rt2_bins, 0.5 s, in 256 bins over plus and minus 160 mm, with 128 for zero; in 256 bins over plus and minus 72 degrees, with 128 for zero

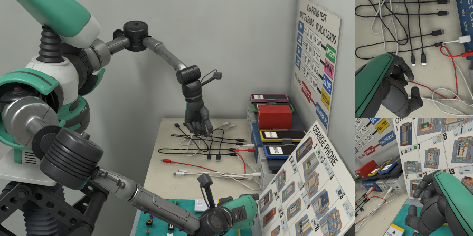R 568 -175 92, -11 92 -36, 98 16 11, 6, tips 17 31 106, 18 62 108, 6 43 74, -10 40 66, -21 39 60. L 498 191 109, 41 -55 -73, 20 -72 66, 6, tips 18 -32 106, 18 -63 108, 6 -43 74, -10 -40 66, -21 -39 59. Base. Camera 503 -1185 714, -8 93 -36, 100 8 -2

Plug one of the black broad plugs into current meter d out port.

0 128 128 128 128 128 128 238 128 128 128 128 128 128 128 128 128 128 128 128 128 128 128 142 206 139 179 129 104 237 128 128 128 128 128 128 128 128 128 128 128 128 128 128 128 128 128 128
